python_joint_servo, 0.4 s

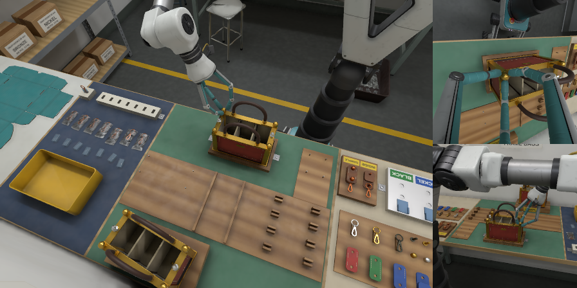R joints 39 95 -56 114 -69 69 126, 334 -328 133, -6 40 -91, 41 84 35, 16, tips 0 -14 198, 13 7 199, -12 7 198. Torso joints 385. Base. Camera 773 -84 740, -44 -28 -86, -49 87 -4
arm.servo_j([0.684, 1.658, -0.973, 1.988, -1.198, 1.202, 2.194])
arm.gripper.move(0.016)
arm.move_thumb(0.000, -0.014, 0.198)
arm.move_index(0.013, 0.007, 0.199)
arm.move_middle(-0.012, 0.007, 0.198)
torso.move(0.385)
base.move(0.000, 0.000, 0.000)

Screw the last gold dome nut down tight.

arm.servo_j([0.694, 1.654, -0.984, 1.983, -1.195, 1.205, 1.141])
arm.gripper.move(0.015)
arm.move_thumb(0.000, -0.015, 0.198)
arm.move_index(0.012, 0.006, 0.199)
